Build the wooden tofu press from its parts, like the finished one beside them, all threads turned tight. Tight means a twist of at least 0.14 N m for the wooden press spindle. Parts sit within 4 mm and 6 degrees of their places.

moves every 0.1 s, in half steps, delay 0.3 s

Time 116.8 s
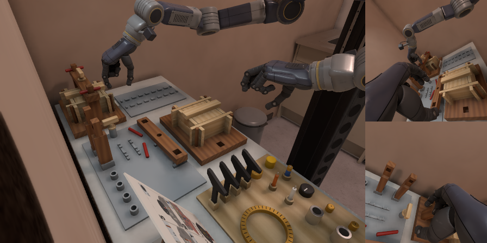C537 R447585415496600499408495462029t515517625i515577626m506543574r490540566l479539560e523554485 L547574377462588527571547448058t515490625i523417626m506417626r490460566l479461560e639592333

L502500504
hold
hold
hold
B503499505
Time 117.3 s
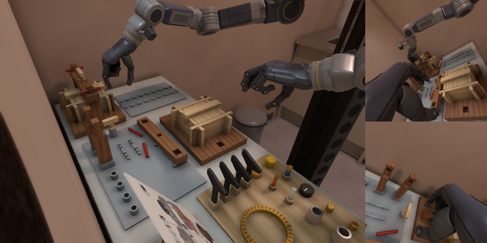C537 R448585415496600499408495462029t515517625i515577626m506543574r490540566l479539560e523554485 L547574377463589527571546447058t515490625i523417626m506417626r490460566l479461560e639592333

B512497519
B524495537
B533494550
R494506497502500498500 B536494553
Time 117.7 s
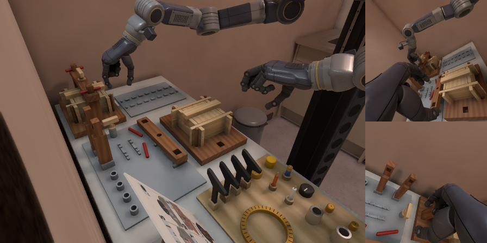C537 R447584413495600498408495461029t515517625i515577626m506543574r490540566l479539560e520554482 L547574376462589527572547448058t515490625i523417626m506417626r490460566l479461560e639592333

B531494547
B521496532
hold
hold
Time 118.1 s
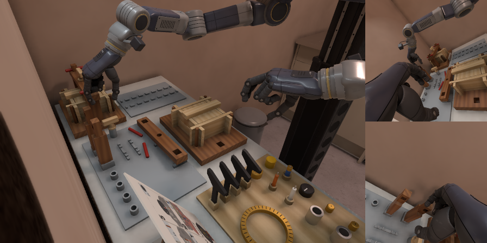C537 R439586383497600499415496448029t515517625i515577626m506543574r490540566l479539560e502554461 L543575360459589521579546459058t515490625i523417626m506417626r490460566l479461560e642592332

hold
hold
hold
hold
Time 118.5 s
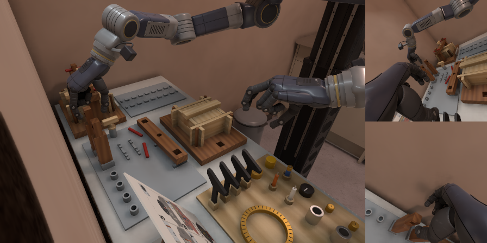C537 R439585375496600499417496444029t515517625i515577626m506543574r490540566l479539560e499554459 L544574357458589520580546462058t515490625i523417626m506417626r490460566l479461560e643592332

hold
hold
hold
hold
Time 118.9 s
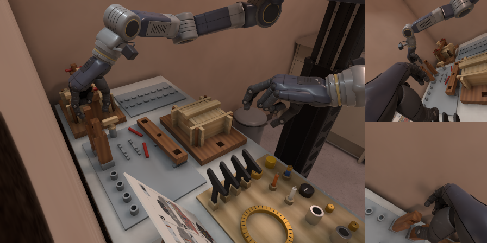C537 R439585375497600499417496444029t515517625i515577626m506543574r490540566l479539560e499554458 L543574357458589520580546462058t515490625i523417626m506417626r490460566l479461560e642592332

R499512498t500507500i500495500
R497524495
R499526498t500506500i500494500
R502520501t500505500i500494500
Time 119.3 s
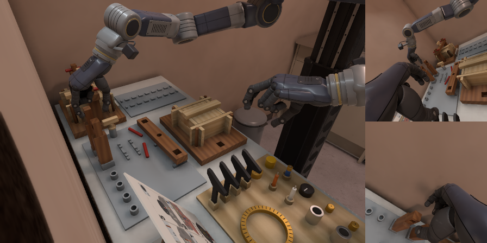C537 R439585375496600498417496444028t515517625i515577626m506543574r490540566l479539560e500554458 L544574357458589520580546462058t515490625i523417626m506417626r490460566l479461560e642592332

R503516503t500504500i500494500
R501514502t500504500i500494500
R501508502t500505500i500494500
Rt500505500i500494500
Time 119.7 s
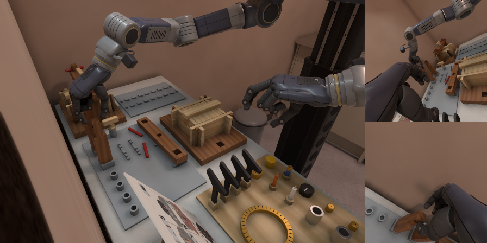C537 R439590374496600499417496444018t515524625i515571626m506543574r490540566l479539560e500556458 L544574357458589520580546462058t515490625i523417626m506417626r490460566l479461560e642592332

R501500502t500505500i501494500
Rt500501500
Rt500509497i501491497m500500499r500500499l500500499
Rt501517494i502483493m500500497r500500497l501500497
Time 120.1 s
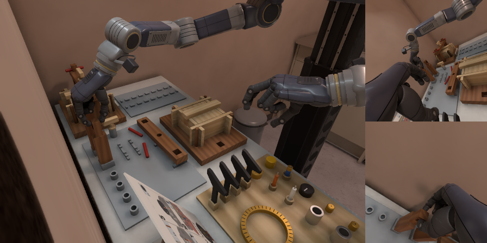C537 R439592374496600499417496444008t515530625i515563626m506543574r490540566l479539560e500557458 L544574357458589520580546462058t515490625i523417626m506417626r490460566l479461560e642592332

Rt502524491i503478490
R502494501i504479491m500500497r500500497l501501497
R504476501i504479492m500500497r500500497
R505456504498500499500t503523492m500500497r500500497l500500498
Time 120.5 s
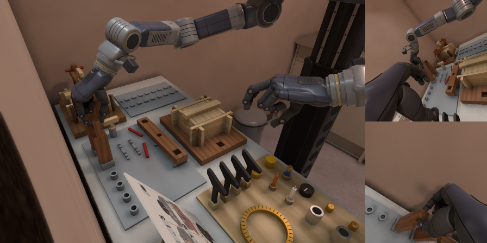C537 R438592374496600499417496444006t515531624i515561625m506543573r490540565l479539558e500557458 L544574357458589520580546462058t515490625i523417626m506417626r490460566l479461560e642592332

R517452507i503478491m500500497r500500497l500500498
R532456511498500499500
R556454516498500501500m500500497r500501497l500501498e492494533
R577452522496502501500
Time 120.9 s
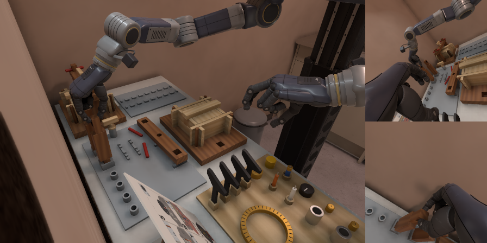C537 R439587375497600498417496445005t515532624i516561625m506544569r490540561l479540555e500555458 L544574357458589520580546462058t515490625i523417626m506417626r490460566l479461560e642592332

R590454526m500500497l500501498
R597456526496500499500m500500497r499501499
R599460527496500499500e497502530
R599464527498500499500e497496524
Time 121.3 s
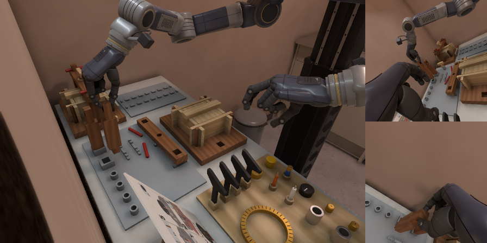C537 R452577378496600495417494445006t515532624i515561625m506544566r490541558l479540552e498555467 L544574357458589520580546462058t515490625i523417626m506417626r490460566l479461560e643592332

R599468527498500499500m500501499r500501499l500501499e499496512
R601470525496502499500e499498510
R602474528496502499500e499496502
R602478528498500499500e500496494
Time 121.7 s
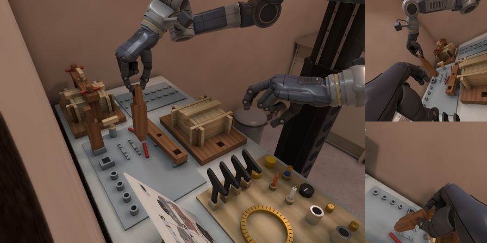C537 R474568383495600492417492445006t515532624i515561625m507544563r490542557l478541551e498555473 L544574357458589520580546462058t515490625i523417626m506417626r490460566l479461560e642592332

R603484526498500499500e498480493
R605488526496500499500e494448505
R605500526496500499500e493432508
R602514528496500499500e499426504
